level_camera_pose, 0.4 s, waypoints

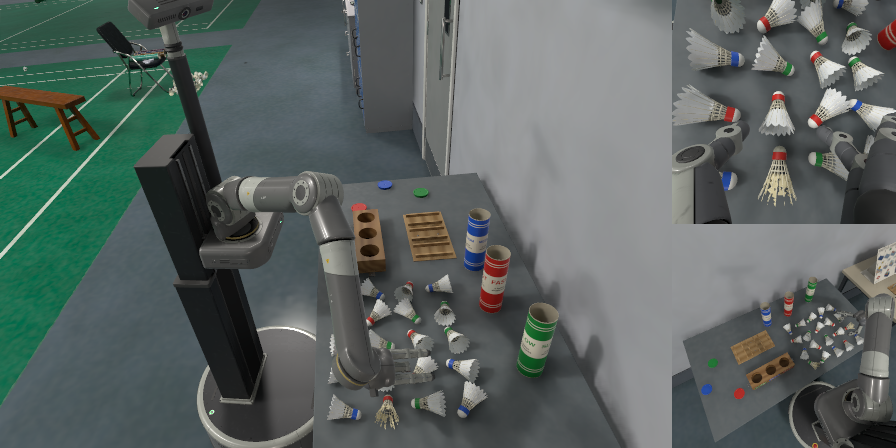R 27 1042 735, 22 83 51, 97 -21 -7, 92, tips 0 -59 176, 30 123 158, 0 56 178, -30 124 157. Base. Camera 1133, -6 59 80, 100 9 0
R507760434522583551597479493092t500500500i500500500m500500500r500500500 B500500500

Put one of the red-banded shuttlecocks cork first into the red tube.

R507761434521583551598479494092i500501499m500501500r500501499 B499500500
